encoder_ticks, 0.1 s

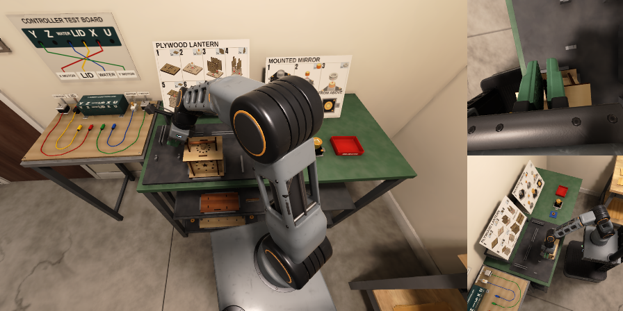R joints -24 20 103 36 46 -80, 477 276 189, 7 49 -87, 99 -14 0, 9. Torso joints 520. Camera 12 152 679, 59 -12 -80, -20 -98 0
1769,2277,3219,2454,2568,1137,9,520

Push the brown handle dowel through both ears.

1773,2273,3224,2455,2568,1133,0,520
